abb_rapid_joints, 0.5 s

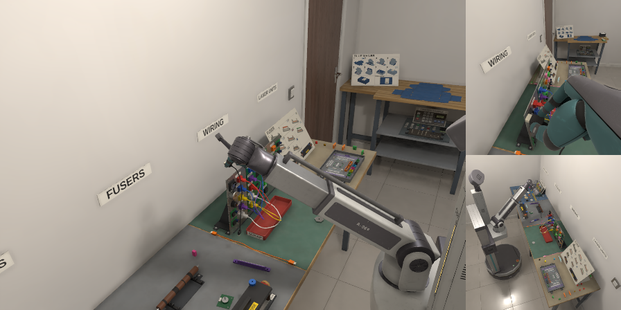R joints -14 123 171 -53 -102 112, 681 -14 1315, 62 -19 -76, -29 -96 0, 0, tips 18 34 122, 16 60 122, 7 33 70, -8 29 64, -17 31 57. Torso joints 601. Base. Camera 227 1036 1964, 34 -81 -47, -93 -35 -6
MoveAbsJ [-14.0,123.2,170.7,-53.2,-102.5,112.3], vmax, fine, tool0;
g_MoveTo 0.0;
Set_thumb [17.5,34.1,122.4];
Set_index [16.3,59.9,121.9];
Set_middle [6.8,32.6,70.2];
Set_ring [-7.7,28.7,64.3];
Set_little [-16.8,30.7,56.5];
Set_torso [601.4];
Set_base [0.0,0.0,0.0];

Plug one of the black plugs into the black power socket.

MoveAbsJ [-14.0,123.1,171.0,-53.4,-102.7,112.2], vmax, fine, tool0;
Set_thumb [17.5,41.4,120.4];
Set_index [16.1,54.8,120.8];
Set_middle [6.8,32.6,71.7];
Set_ring [-8.3,28.9,62.9];
Set_little [-16.8,30.7,58.5];
